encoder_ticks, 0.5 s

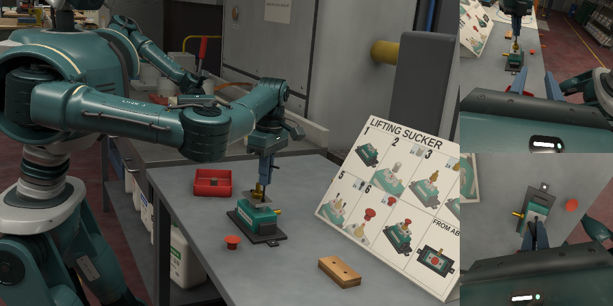R joints 82 11 -82 81 -98 95 101, 481 5 139, 0 1 -100, -54 -84 -1, 4. L joints 39 106 -66 128 -7 44 -110, 308 244 200, 25 -90 -35, -96 -27 0, 36. Torso joints 433. Base. Camera 417 -1061 547, -2 95 -31, 100 4 5
2987,2172,1119,2966,933,3131,3200,4,2486,3258,1297,3509,1970,2549,792,36,433,0,0,2048

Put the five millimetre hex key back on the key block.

3022,2173,1142,2967,965,3158,3110,0,2486,3258,1297,3509,1970,2550,792,36,433,0,0,2048
